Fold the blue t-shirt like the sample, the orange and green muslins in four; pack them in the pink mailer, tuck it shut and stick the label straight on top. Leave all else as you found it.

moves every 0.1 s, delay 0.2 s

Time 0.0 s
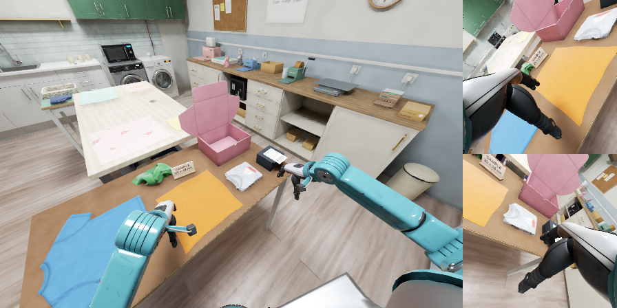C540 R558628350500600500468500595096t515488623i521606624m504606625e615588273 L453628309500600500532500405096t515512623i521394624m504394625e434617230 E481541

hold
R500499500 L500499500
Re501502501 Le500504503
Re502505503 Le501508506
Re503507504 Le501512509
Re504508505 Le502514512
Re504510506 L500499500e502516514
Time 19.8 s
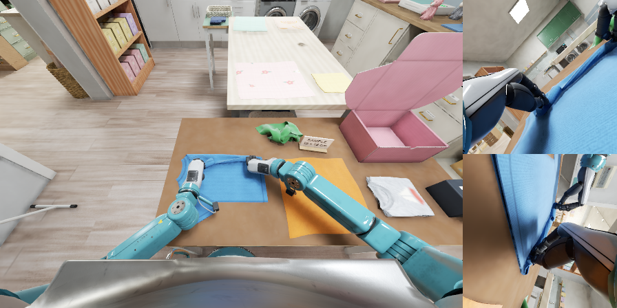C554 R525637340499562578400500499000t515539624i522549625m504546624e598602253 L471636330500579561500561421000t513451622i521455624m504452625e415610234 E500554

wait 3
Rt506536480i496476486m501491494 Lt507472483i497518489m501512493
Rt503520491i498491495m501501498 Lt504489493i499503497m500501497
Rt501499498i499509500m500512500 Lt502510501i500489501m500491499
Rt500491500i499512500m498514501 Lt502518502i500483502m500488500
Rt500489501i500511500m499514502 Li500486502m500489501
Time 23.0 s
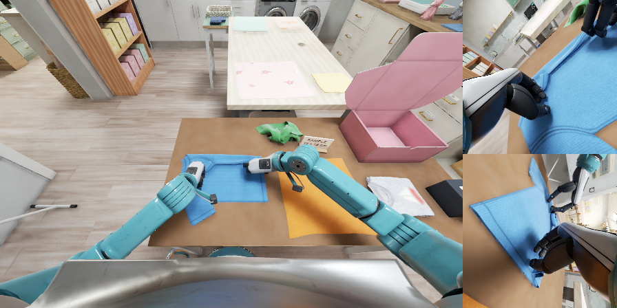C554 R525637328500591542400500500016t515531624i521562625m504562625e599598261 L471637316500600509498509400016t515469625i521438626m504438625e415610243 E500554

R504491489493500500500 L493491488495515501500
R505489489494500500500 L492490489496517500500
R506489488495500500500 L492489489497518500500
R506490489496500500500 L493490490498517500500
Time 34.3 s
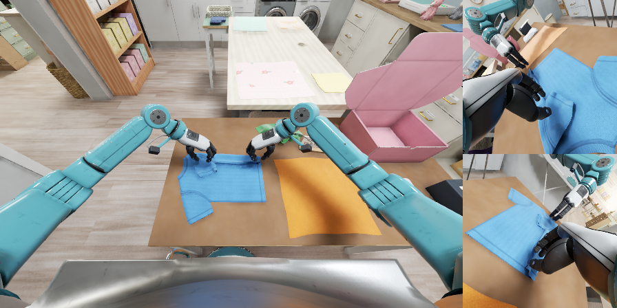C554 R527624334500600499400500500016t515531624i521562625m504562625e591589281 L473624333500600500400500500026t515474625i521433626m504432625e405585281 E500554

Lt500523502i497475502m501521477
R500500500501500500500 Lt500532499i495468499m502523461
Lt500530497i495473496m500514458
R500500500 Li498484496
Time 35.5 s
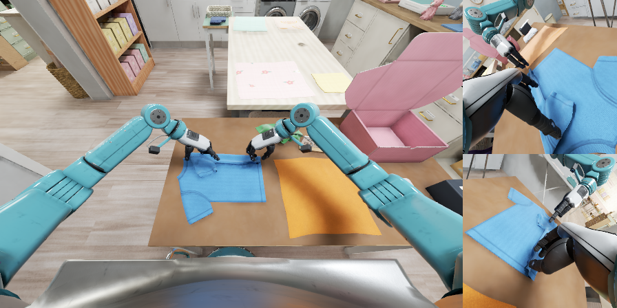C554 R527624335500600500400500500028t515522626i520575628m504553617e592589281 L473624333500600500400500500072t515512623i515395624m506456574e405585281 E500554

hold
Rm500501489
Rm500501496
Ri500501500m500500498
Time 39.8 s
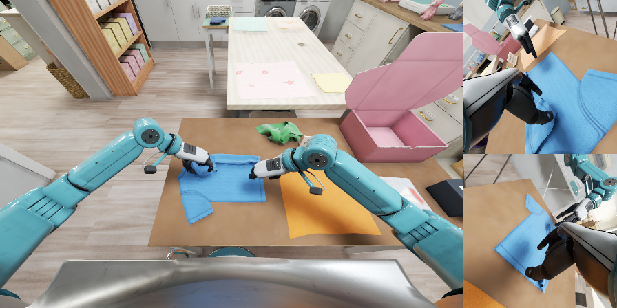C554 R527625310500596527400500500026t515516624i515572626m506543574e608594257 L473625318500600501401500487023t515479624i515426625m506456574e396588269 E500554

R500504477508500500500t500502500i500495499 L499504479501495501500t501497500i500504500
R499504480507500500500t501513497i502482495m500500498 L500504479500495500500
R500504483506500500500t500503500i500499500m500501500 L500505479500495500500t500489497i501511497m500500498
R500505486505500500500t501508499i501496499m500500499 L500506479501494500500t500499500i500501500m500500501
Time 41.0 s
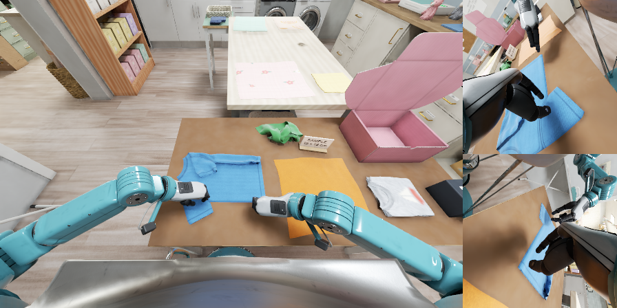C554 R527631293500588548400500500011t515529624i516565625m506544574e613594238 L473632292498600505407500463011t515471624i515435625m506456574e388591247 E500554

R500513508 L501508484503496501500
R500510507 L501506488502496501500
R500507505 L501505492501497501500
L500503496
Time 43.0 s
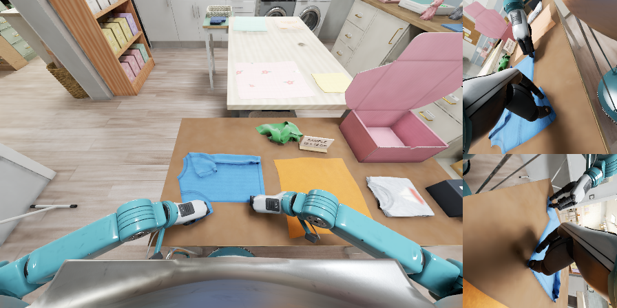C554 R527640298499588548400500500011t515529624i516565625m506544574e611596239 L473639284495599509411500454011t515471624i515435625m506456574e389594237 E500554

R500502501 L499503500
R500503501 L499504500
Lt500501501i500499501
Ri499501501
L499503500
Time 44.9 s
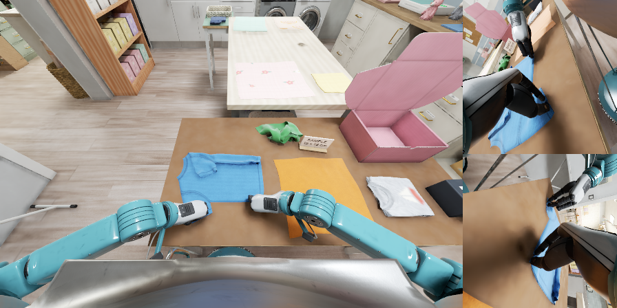C554 R525640299499588548400499500000t515538625i516557626m506544574e609597240 L473639284496599510411501454000t515464625i516442626m506456574e389594237 E500554

R498504500t500507499i501493498 Lt500495500i501508499
Rt500506500 Lt500495500i501509498
R500503500t501510497i501490497m500500499 Lt500493499i500504499
Rt502518493i503483494m500500497 Lt500494498i501506498
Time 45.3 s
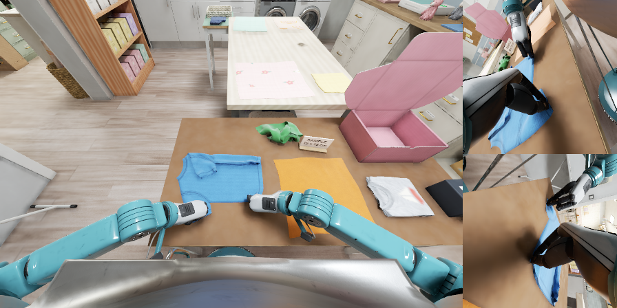C554 R524640299499588548400499500000t514539626i516554626m506544574e609598240 L473639284496599510411501454000t515461625i516446626m506456574e389594237 E500554

Rt503524490i504477490 L499503500t501487495i502515495m500500498
Rm500500497 Lt502481492i504522491m500500497
Rm500500497 Lt503478491i505524490m500500497
Rm500500497 L499502500m500500497
Rm500500497 Lm500500497
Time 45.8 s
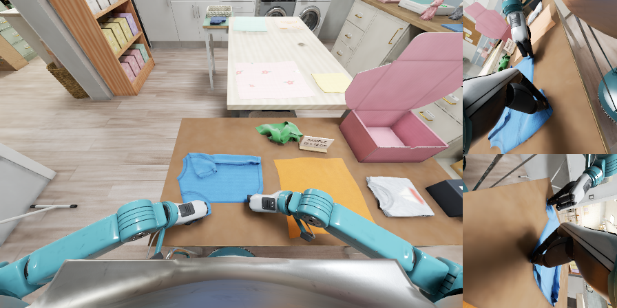C554 R524639299499588548400499500000t514540625i517552626m506544570e609598240 L473640284495599510411500454000t515460625i516447626m506456571e389594237 E500554

Rm500500497 Lm500500497
Rm500500497 Lm500500497
R501504500499500499500m500500497 Lm500500497
R501502500498500499500m500500497 L499500500499500500500m500500497
R501500500495500499500 L499497501498500499500m500500497
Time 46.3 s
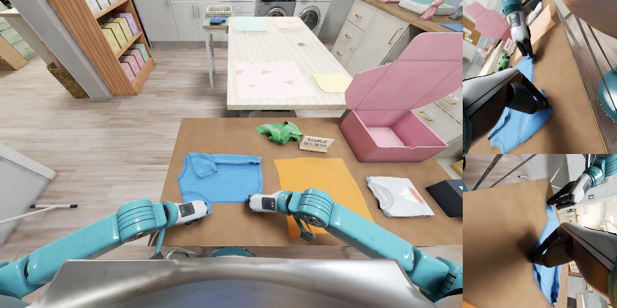C554 R524639299499588548400499500000t514540625i517552626m506544566e609598240 L473639284495599510411500454000t515460625i516447626m506456567e389594237 E500554

R502498501493500499500m500501498 L499493502497500498500m500500497
R502495502491500499500 L499489503496500497500m500499498
R501492503489500499500t502517494i502484494m500501499 L499486504495500497500
R500491504487500500500t502512496i501489496 L500485505494500498500m500499499
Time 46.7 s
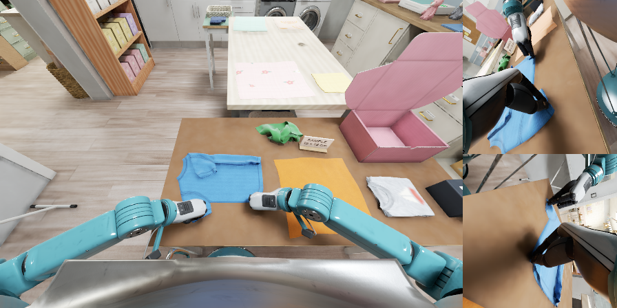C554 R525639299501592540400501500000t514540625i517552626m506545563e608597244 L473637284498600505411500454000t515460625i516447626m506456563e388592239 E500554

R500491505486500500500 L500484506494500499500
R501491505486500500500 L500484507495500500500
R500492506487500500500t502515496i501488496 L500485510495500500500
R500493508487500500500 L500486512495500500500
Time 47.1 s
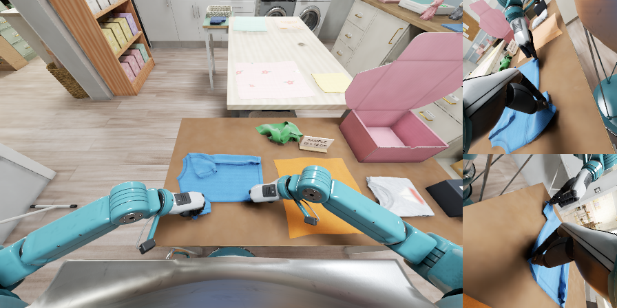C554 R525635300501598519400501499000t513539625i517551625m506545563e607596253 L473629287499600497411498454000t515460625i516447626m506455563e387591245 E500554

R500494508488500500500t503515496i502489496 L500488512496500500500
R500494507490500500500 L500490511497500500500
R500496506492500500500 L500492509498500500500
R500498505495500500500 L500494507498500500500
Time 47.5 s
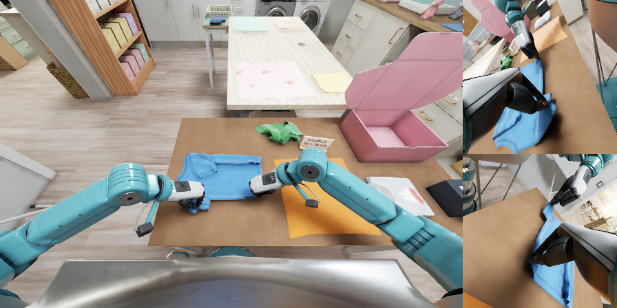C554 R525632302501600503400501499000t513540626i516553626m506545563e604595260 L473624291500600491411496455000t515460625i516447626m506455563e389590252 E500554

R499499502497500500500
hold
R500500500
hold
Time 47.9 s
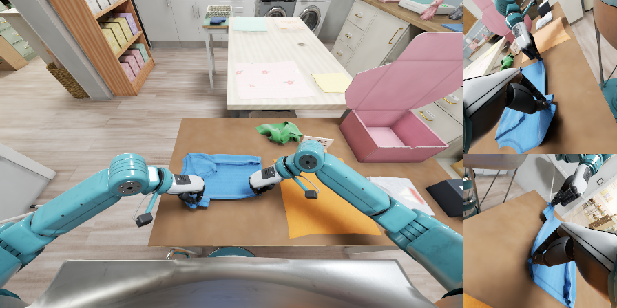C554 R524632303501600499400501499000t513540626i517553626m506545563e603595263 L473623293500599490411495455000t515460625i516447626m506455563e389590254 E500554

hold
hold
L500500500
R501501499
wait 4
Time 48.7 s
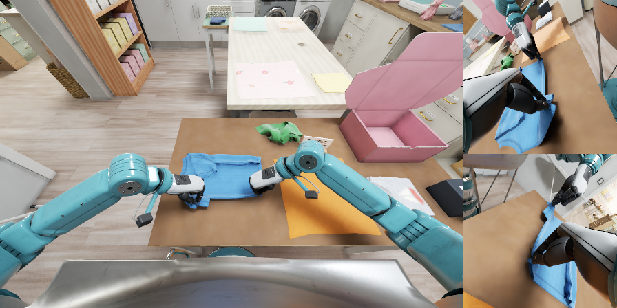C554 R525632303501600499400501499000t513540626i517553626m506545563e603595262 L473623293500599490411495455000t515460625i516447626m506455563e389590254 E500554

R500499502499500500500 L500497503
R500498503498500500500 L500494507499500500500
R500497505496500500500 L500490513497500500500
R500497506494500500500 L500488517496500500500
R500496508493501501500 L500487520495500500500
R500496509492501501500 L500487522494500500500
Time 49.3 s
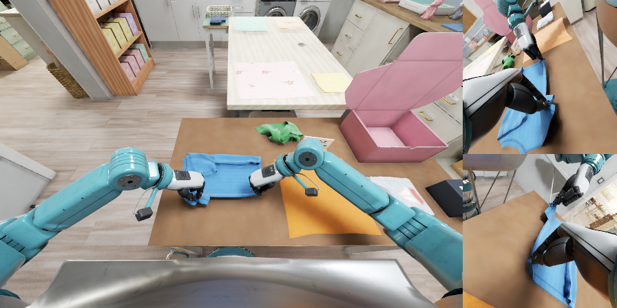C554 R525631305501600494400501499000t513540626i517553626m506545563e601594265 L473620297500599487411494455000t515460625i516447626m506455563e391589259 E500554

R501497510492500500500 L500488524494500500500
R501498510491500500500 L500491525494500500500
R500498510491500500500 L500494524494500500500
R500499510490500500500 L500495524494500499500
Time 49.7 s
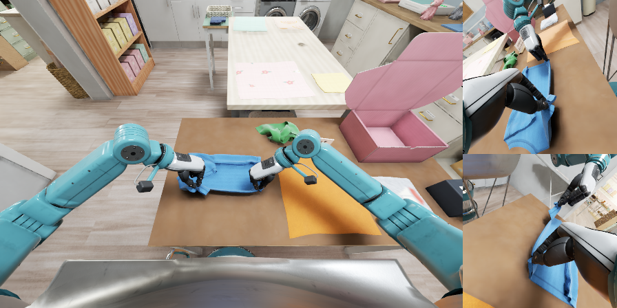C554 R525629308500598482400500500000t513540626i517553626m506545563e598594270 L473615307500598478411490456000t515460625i516447626m506455563e396588268 E500554

R500500510490500500500 L500498525494500499500
R500501511490500500500 L500501526493499500500
R500501512490500500500t503515495i502486495 L500504526492499501500
R500502512489500500500t503513496i502487496 L500507527492500500500
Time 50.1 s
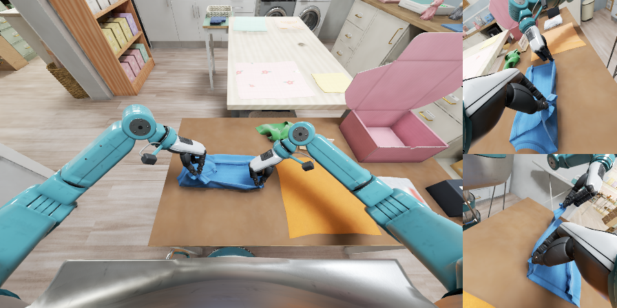C554 R525629312500595467400500500000t513540626i517553626m506545563e593592276 L473614317501595468411486456000t515460625i516447626m506455563e401586276 E500554

R501504512489500500500t503516495i503485494 L500509527492500500500
R500505512489500500500t503515495i502486495 L500511526492500500500
R500505511489500500500t503517494i502485494 L500512523492500500500
R500506510489500500500t503520493i502483493 L500514521493500500500
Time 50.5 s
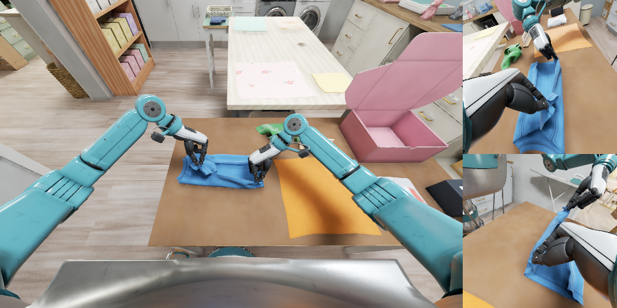C554 R525630316500588452400500500000t513540626i517551625m506545563e586590282 L472617328501590456411480459000t515460625i516447626m506455563e409584284 E500554

R501507510490500499500t504522493i504481492 L500515519494500500500
R501507509490500499500t504523492i504478491 L500517518494500501500
R500508508490500500500t504524491i503476489 L500519516495500501500
R500509508491500500500 L500522514495500500500
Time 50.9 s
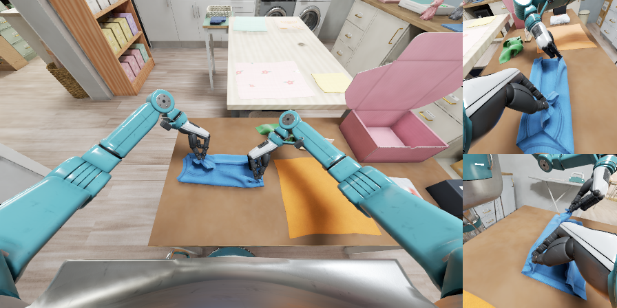C554 R525632320500580440400500500000t512542625i517553626m506545563e578587289 L472622335501585448411477461000t515460625i516447626m506455563e418581291 E500554

R500509507492500500500 L500522512496500500500
R500508505493500499500 L500520510497500500500
R500507503495500499500t507520492 L500516506498500501500
R501505502497500499500 L500511504498500501500
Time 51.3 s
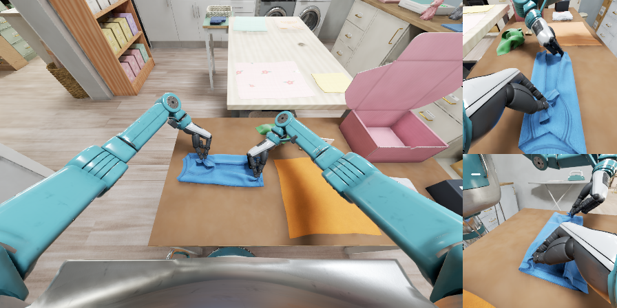C554 R525636322500571430400499500000t509546624i517546624m506545562e566582295 L472631340501581442411474463000t515460625i516447626m506455563e428578296 E500554

L500506502
R500500500500500500500
R500500500
hold
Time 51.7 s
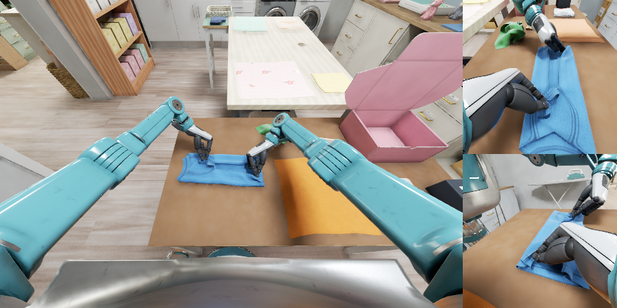C554 R525637323500569427400500500000t508546624i518546624m506545562e561578297 L472635342500580440411472464000t515460625i516447626m506455563e432576297 E500554

hold
hold
hold
hold
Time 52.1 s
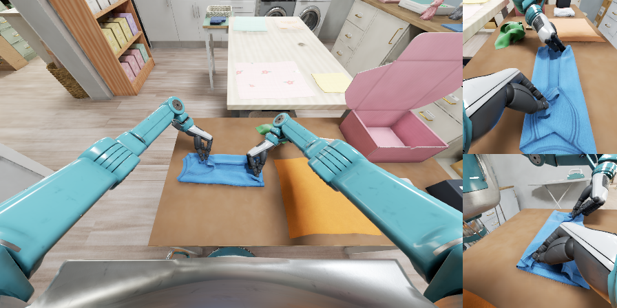C554 R526637323500569427400500500000t508546624i518546624m506545562e561578298 L472635342500580440411472464000t515460625i516447626m506455563e432577297 E500554

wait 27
R500500499499500500500 L500500498499500500500
L500500495497500500500
R499500498498500500500 L500500494497500499500
R499500498t509516494i503486493 L500500495497500499500
R500500498499499500500t508510497i502491496 L499500495496500500500
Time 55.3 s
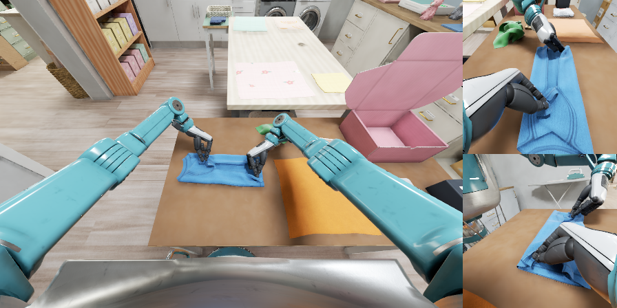C554 R525637322500567426400500500000t508546624i518546624m506545562e560577298 L472635340500578437411472464000t515460625i516447626m506455563e432577297 E500554

R501500498499499500500t508508498i501493497 L500499495
R500500498499500500500 L500499497498500500500
Rt507509497
Rt508509498 L501500500
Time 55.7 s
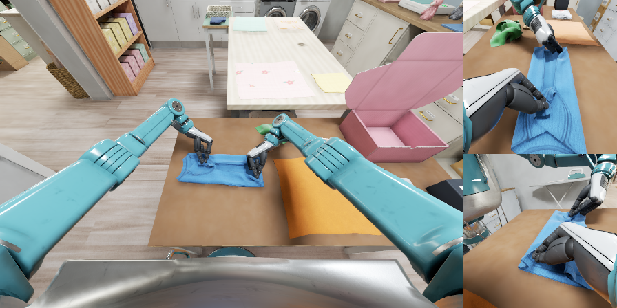C554 R525637321500566425400500499000t508546624i518546624m506545562e559577298 L472634338500575434411470466000t515460625i516447626m506455563e432577297 E500554

hold
hold
hold
Rt508507498i501495498m500500501 Lt502482493i504520492m500500501
Rt508497500i500505501m500498504 Lt501494497i501507497m500501505
